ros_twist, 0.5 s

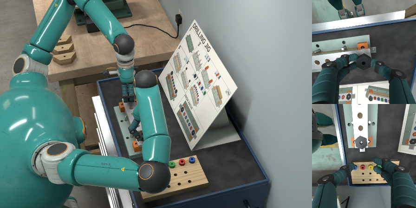R 366 -185 135, 0 0 -100, 100 -7 0, 43, tips 0 -31 146, 12 30 147, -12 30 147. L 384 75 91, 1 0 -100, 27 96 0, 27, tips 0 22 145, 12 -22 146, -12 -22 146. Base. Camera 9 -1226 1313, 25 68 -69, 93 -36 -2

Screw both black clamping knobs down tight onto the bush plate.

right_twist: {linear: {x: -0.004, y: 0.064, z: -0.009}, angular: {x: 0.00, y: 0.00, z: 1.29}}
right_gripper: {position: 0.043}
right_thumb: {thumb_x: 0.000, thumb_y: 0.000, thumb_z: 0.000}
right_index: {index_x: 0.000, index_y: 0.000, index_z: 0.000}
right_middle: {middle_x: 0.000, middle_y: 0.000, middle_z: 0.000}
left_twist: {linear: {x: 0.000, y: 0.000, z: 0.000}, angular: {x: 0.00, y: 0.00, z: 0.00}}
left_gripper: {position: 0.012}
left_thumb: {thumb_x: 0.000, thumb_y: 0.000, thumb_z: 0.000}
left_index: {index_x: 0.000, index_y: 0.000, index_z: 0.000}
left_middle: {middle_x: 0.000, middle_y: 0.000, middle_z: 0.000}
cmd_vel: {linear: {x: 0.000, y: 0.000}, angular: {z: 0.000}}
